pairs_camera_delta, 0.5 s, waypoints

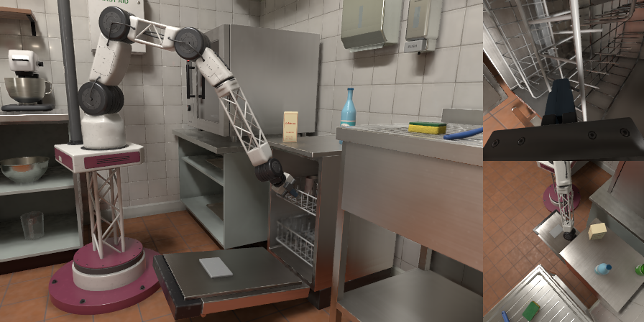R 243 152 1505, 66 60 45, 61 -78 14, 0. Camera 951, 1 -98 -20

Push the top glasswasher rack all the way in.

position x=+10 y=-1 z=+5 rotation rx=+0.0 ry=+0.0 rz=-0.1
